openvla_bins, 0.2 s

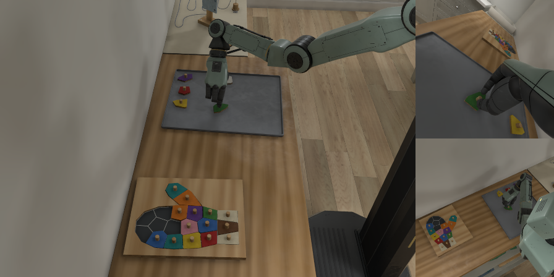R 45 -145 1587, -1 73 68, -14 67 -73, 5, tips 19 39 149, 21 74 151, 8 52 90, -13 49 79. Base. Camera 1046, 1 -72 -70

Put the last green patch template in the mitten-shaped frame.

128 132 132 128 128 128 0 128 128 128 128 125 128 128 128 128 128 128 128 128 128 128
